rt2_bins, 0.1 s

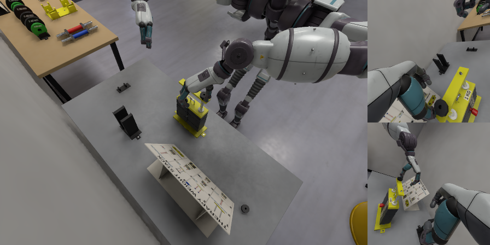R 701 -276 390, 20 23 -95, 60 74 31, 27, tips 24 26 134, 25 91 135, 9 55 93. L 732 43 323, 0 0 -100, -86 51 1, 64, tips 16 -12 153, 33 -96 155, 9 -97 155. Base. Camera 1088 295 881, -38 -33 -87, -70 72 3

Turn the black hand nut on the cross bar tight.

0 128 128 128 128 128 128 197 128 128 128 128 128 128 128 128 128 125 121 128 128 128 128 137 128 127 128 128 128 128 128 128 128 128 128 128
